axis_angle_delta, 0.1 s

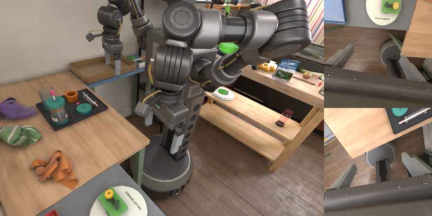R 386 -65 326, 0 0 -100, -6 -100 0, 108. L 459 402 342, 0 0 -100, 0 -100 0, 110. Base. Camera 702 651 698, -54 -58 -61, -79 60 13

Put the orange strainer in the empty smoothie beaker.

right position: 1.8 -3.5 -2.3; rotation: 0.00 0.00 -1.00 14.5; gripper: 9.0
left position: 0.1 -0.1 0.0
base: 0.0 0.0 0.0
